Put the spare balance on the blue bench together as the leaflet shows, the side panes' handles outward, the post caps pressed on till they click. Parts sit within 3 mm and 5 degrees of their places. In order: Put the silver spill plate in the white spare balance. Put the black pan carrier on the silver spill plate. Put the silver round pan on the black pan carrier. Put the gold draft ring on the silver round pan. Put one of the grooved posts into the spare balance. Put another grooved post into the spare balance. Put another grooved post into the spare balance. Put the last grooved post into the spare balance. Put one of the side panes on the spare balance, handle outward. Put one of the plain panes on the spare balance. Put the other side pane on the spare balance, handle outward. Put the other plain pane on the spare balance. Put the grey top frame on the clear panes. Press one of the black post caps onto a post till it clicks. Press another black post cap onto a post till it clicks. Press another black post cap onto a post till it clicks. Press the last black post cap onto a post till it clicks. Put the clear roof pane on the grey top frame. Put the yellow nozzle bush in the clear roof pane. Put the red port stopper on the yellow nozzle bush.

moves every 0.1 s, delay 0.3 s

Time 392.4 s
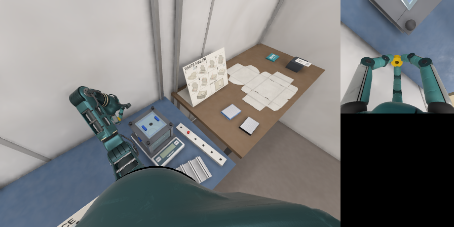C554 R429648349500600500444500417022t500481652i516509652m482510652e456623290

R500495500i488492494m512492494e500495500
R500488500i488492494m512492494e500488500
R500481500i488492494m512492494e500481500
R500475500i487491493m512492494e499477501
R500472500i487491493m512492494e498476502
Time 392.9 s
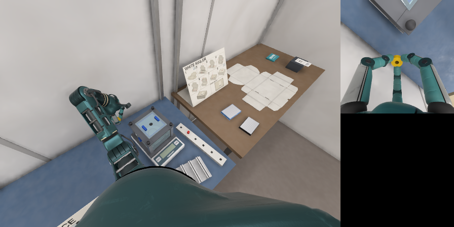C554 R429648349500600500444500417022t500481652i516509652m482510652e456622290

R500476500i487491493m512492494e499478501
R500479500i488491493m512492494e500479500
R500480500i488491493m512491494e500479499
R500479500i488491493m512491494e500479500
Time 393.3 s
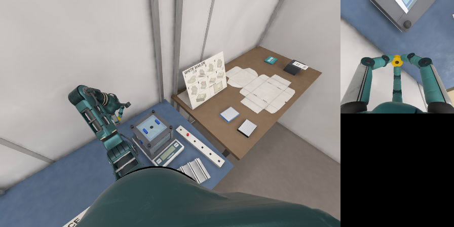C554 R429646349500600500444500417022t500481652i516509652m482510652e456622291

R500481500i488491493m512491494e500480500
R500485500i488491493m511491494e501482498
Ri488491493m511491494e502489498
Ri488491494m511491494
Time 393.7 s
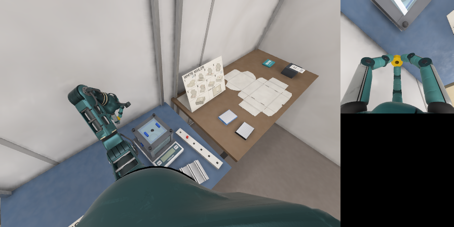C554 R429646349500600500444500417022t500481652i516509652m483510652e456622291

Ri488491494m511491494
R500499500i488491493m511491493
Ri488491493m511491494
R502499499i488491493m511491494
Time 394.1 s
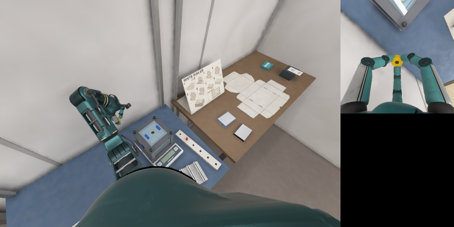C554 R429648349500600500444500417022t500481652i516509652m483510652e456622290

R516502497i488491493m511491494
R533505495500499500500i488491493m511491494
R547507493499498500500i488491493m511491494
R553508492499498500500i488491493m511491494
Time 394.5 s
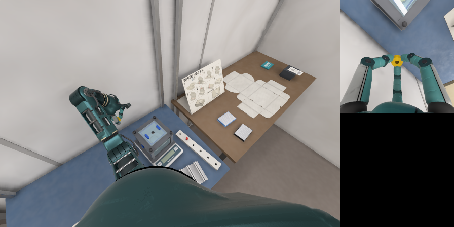C554 R429648348500600500444500417022t500481652i516509652m483510652e457623290

R555509491500498500500i488491493m511491494
R554510491500498499500i488491493m511491494
R552513492499498499500i488491493m511491494
R549517492499498499500i488490493m511491494
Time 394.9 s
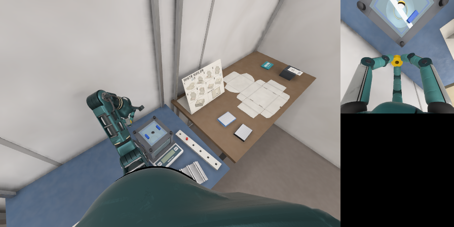C554 R447651346500600500446500416022t500481652i516509652m483510652e467631286

R536521494i488490493m511491494
R521523497i488490493m511491494
R508516499i488490493m511491494
R501507499i488490493m511491494
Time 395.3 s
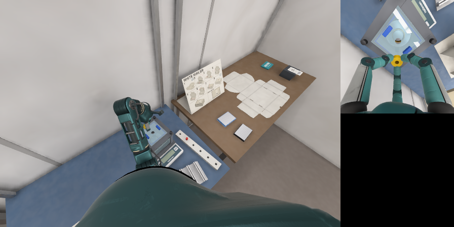C554 R469656342500600499448499414022t500481652i516509652m483510652e481639280

R499501500i488490493m511491494
Ri488490493m511491494
Ri488490493m511491494
Ri488490493m511491494
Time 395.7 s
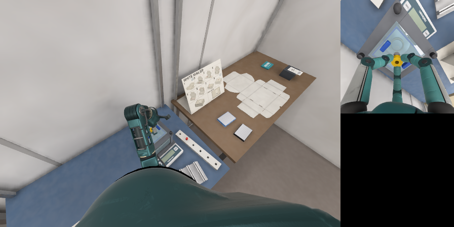C554 R474663341501600499448499414022t500481652i516509652m483510652e484641275

Ri489490493m511490494
Ri489490493m511490494
R500501500i489490493m511490494
R500508500501499500500t500512495i489490493m511490494
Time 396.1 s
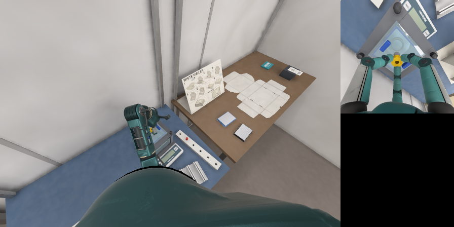C554 R474663341501600499448500414022t500481652i516509652m483510652e484641275

R500516500i489490493m511490494
R500514500501500501500i489490494m511490494
R500507500i489490493m511490494
R500503500i489490493m511490494
R500503500i489490493m511490494
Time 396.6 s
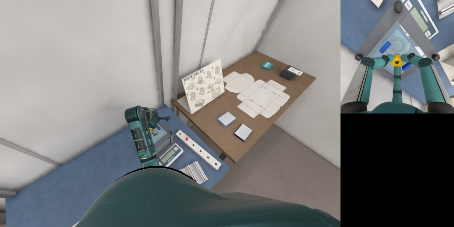C554 R475666342501600500449500414022t500481652i516509652m483510652e485642273

Ri489490494m511490494
R500501500i489490494m510490494
Ri489490494m510490494
Ri489490493m510490494
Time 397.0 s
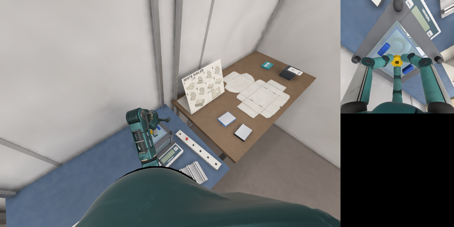C554 R474669342500600500449500414022t500481652i516509652m483510652e486643272

Ri489490493m510490494
R500501500i489490493m510490494
R500501499i489490494m510490494
R500501499i489490494m510490494
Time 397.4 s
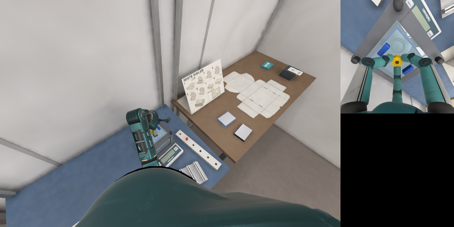C554 R474669342500600500449500414022t500481652i516509652m483510652e486643272

Ri489490494m510490494
Ri489490493m510490494
Ri489490493m510490494
Rt500509496i491491495m508492495
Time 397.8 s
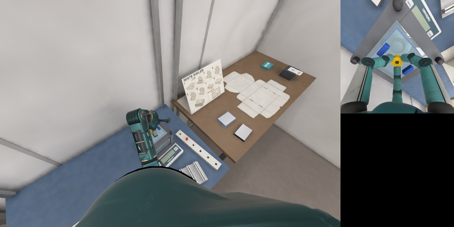C554 R475669341500600500449500414022t500481652i516509652m483510652e486643271

Rt500504498i497497498m503497498
Rt500499500i501500500m499500500
Rt500499500i501501500
Rt500498500i501501500m499501500
Rt500498500i502501500m498501500
Rt500496500i503502500m497502500
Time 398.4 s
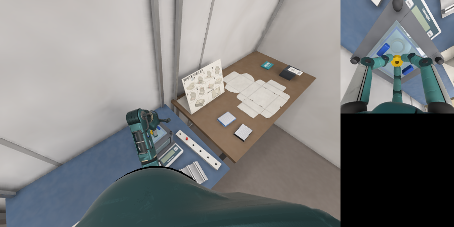C554 R475669341500600500449500414024t500480653i517510652m482511652e486643272

Ri504502500
Ri502501500m499500500
Rm501499500
R500499500t500499500
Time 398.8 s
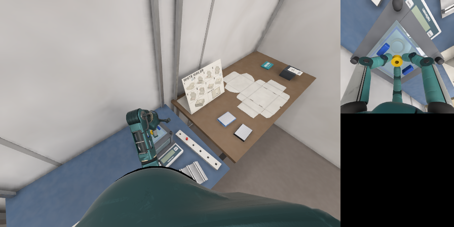C554 R474669341500600500449500414030t500477653i519511652m479512652e486643272

R500493500
R500485500i501501500
R500487500m499500500
hold
hold
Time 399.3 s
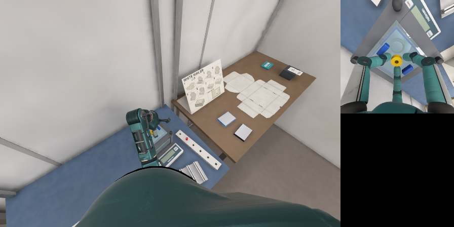C554 R475668341500600500449500414032t500475653i520512652m479512652e486643272

hold
hold
R513493507500501500500t500502500i499499500m501499500
R527487514500503500500t500505498i494496498m506497498
R538488519500505500500t500502499i498499499m501499499
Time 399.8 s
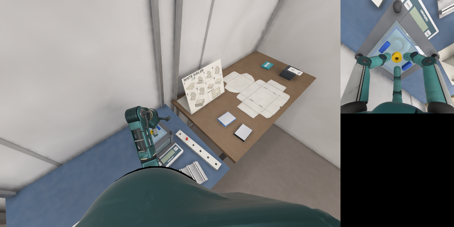C554 R475665341500600500449500414033t500475653i522512652m479512652e485642273

R544494522500506499500t500505498i494496497m506497498
R547502521501506499500t500500501i499500500m500500501
R546509518501506499500t500504499i495497498m505497498
R543519513501506500500t500497501i504502502m497502501
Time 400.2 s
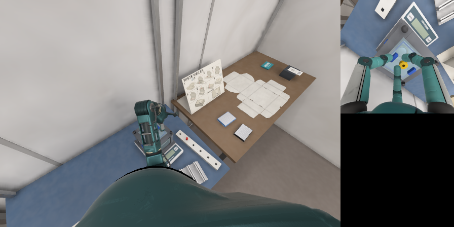C554 R484661346500600500445500416026t500478651i518510651m482510651e488641278

R541527507501506500500t500497501m497502502
R537535500501505499500
R534539496500505499500m498501501
R531541494500504500500
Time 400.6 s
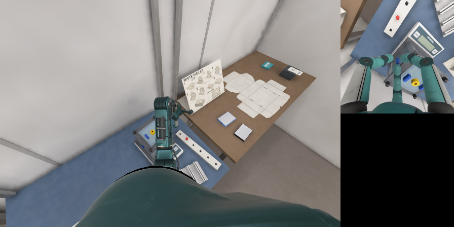C554 R506667354500600501437501422023t500479651i517510651m483510651e495639282

R529542493500503500500
R526544492500503500500
R522543493
R515538494500501500500
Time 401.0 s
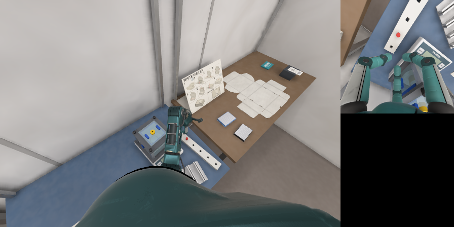C554 R520683353500600500432500426029t500477652i520511652m480511652e500641277

R508530497
R502516499
R500505500
hold
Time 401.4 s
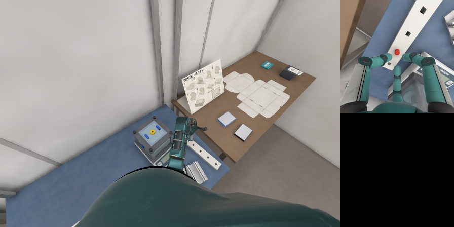C554 R528700350500600499431499428029t500477652i520511652m480511652e502643274

hold
hold
R500507500500501500500
R500515500
R500516500
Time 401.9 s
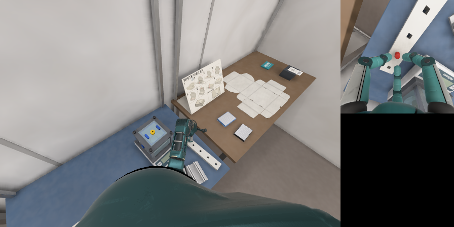C554 R529703350500600500431500428029t500477652i520511652m480511652e503643273

R500513500501500500500
R500507500
hold
hold
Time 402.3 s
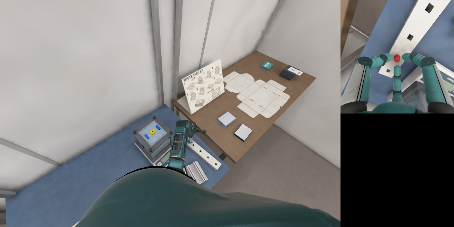C554 R529708350500600499430500429029t500477652i520511652m480511652e503643274

Rt500503500i498499500m502499500
Rt500505500i496498500m504498500
Rt500505500
Rt500505500i496498500m504498500
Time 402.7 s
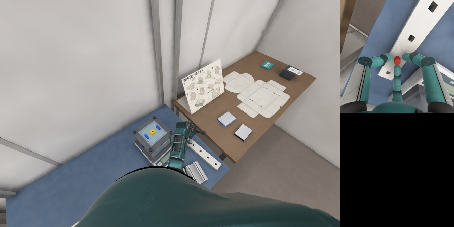C554 R529709350500600500430500429029t500477652i520511652m480511652e503643274

Rt500505500i496498500m504497500
Rt500505500i496498500m504497500
Rt500505500i496498500m505497500
Rt500501500i499500500m501499500
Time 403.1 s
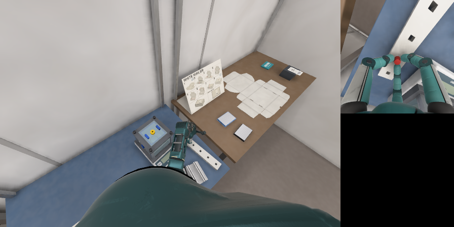C554 R529709350500600500430500429018t500483652i516509652m485509653e503643273

Rt500504498i495497497m506497497
Rt500508495i489494494m511494493
Rt500511494i486492492m514492491
hold
